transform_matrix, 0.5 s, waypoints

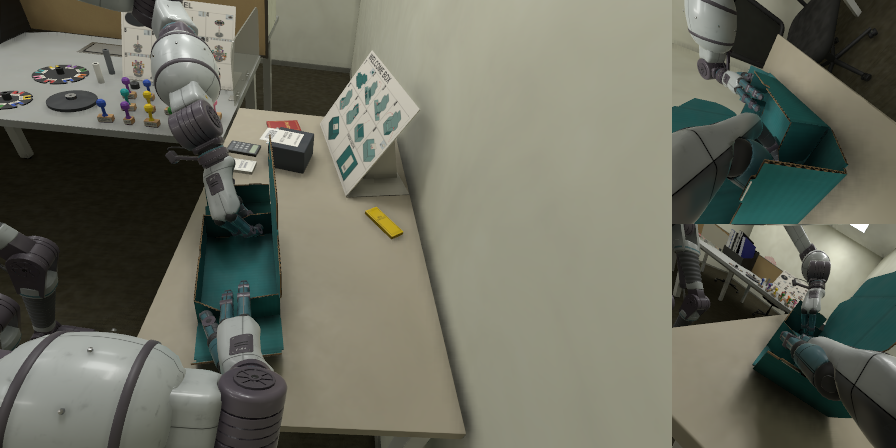R 774 -321 736, -4 24 -97, -17 96 24, 36, tips 73 128 92, 38 176 120, 8 193 121. L 751 -15 780, 52 20 -83, -15 98 13, 0, tips 21 -47 153, 29 -65 153, 6 -64 153. Base. Camera 872 -649 1384, 9 74 -67, 99 -2 11
right matrix: -0.984 -0.174 -0.037 0.774 -0.177 0.955 0.237 -0.321 -0.006 0.240 -0.971 0.736; gripper: 0.036; thumb: 0.073 0.128 0.092; index: 0.038 0.176 0.120; middle: 0.008 0.193 0.121
left matrix: -0.843 -0.154 0.516 0.751 -0.059 0.979 0.195 -0.015 -0.535 0.134 -0.834 0.780; gripper: 0.000; thumb: 0.021 -0.047 0.153; index: 0.029 -0.065 0.153; middle: 0.006 -0.064 0.153
base: 0.000 0.000 0.000

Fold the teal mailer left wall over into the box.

right matrix: -0.987 -0.155 -0.047 0.775 -0.162 0.951 0.263 -0.317 0.004 0.267 -0.964 0.719; gripper: 0.021; index: 0.039 0.176 0.121; middle: 0.002 0.186 0.129
left matrix: -0.848 -0.155 0.506 0.752 -0.060 0.978 0.200 -0.013 -0.526 0.139 -0.839 0.772; thumb: 0.023 -0.071 0.144; index: 0.029 -0.051 0.147; middle: 0.007 -0.055 0.150
